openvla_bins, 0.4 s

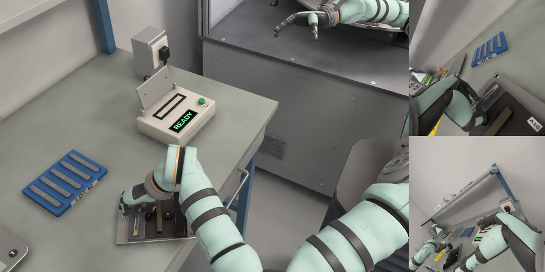R 238 -264 944, -43 74 -51, -90 -28 34, 81, tips 13 -10 103, 18 89 104, 3 90 105. L -148 177 830, -2 71 70, 100 -4 7, 1, tips 15 -29 90, 15 -50 91, 5 -37 62. Camera 743, 0 -71 -70

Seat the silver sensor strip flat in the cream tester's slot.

128 128 128 128 128 128 255 128 128 128 128 128 128 128 128 128 125 129 130 128 126 128 4 128 128 128 128 128 128 128 128 128
